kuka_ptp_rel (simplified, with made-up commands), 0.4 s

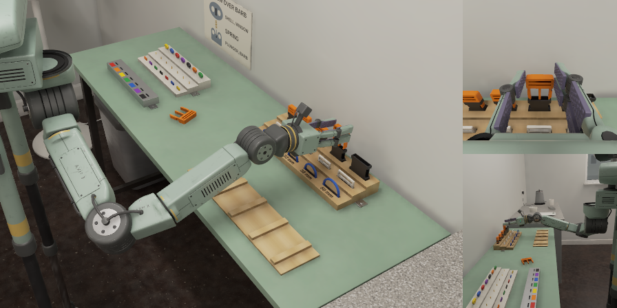R joints 79 66 -74 103 -112 29 1, 894 -174 128, 94 29 -17, 30 -95 0, 46. Torso joints 583. Base. Camera 355 -1206 901, 20 77 -60, 97 -25 0

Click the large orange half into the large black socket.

PTP_REL {A1 0.19, A2 -0.59, A3 -0.48, A4 -0.06, A5 -0.14, A6 -0.40, A7 -0.52}
GRIP(37.3)
